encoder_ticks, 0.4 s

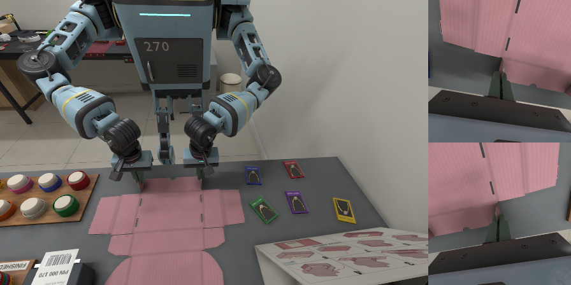R joints 90 21 -96 75 76 -74 58, 528 -111 809, 1 0 -100, -1 -100 0, 2. L joints 78 19 -77 75 62 -85 53, 527 99 810, 0 -1 -100, -1 -100 1, 2. Torso joints 471. Base. Camera 941 86 1374, -71 9 -69, 10 99 3
3075,2284,951,2906,2916,1208,2708,2,2940,2261,1174,2899,2757,1081,2656,2,471,0,0,2048

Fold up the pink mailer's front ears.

3064,2356,928,3116,2858,1194,2856,0,2902,2337,1148,3110,2732,1052,2791,0,470,0,0,2048
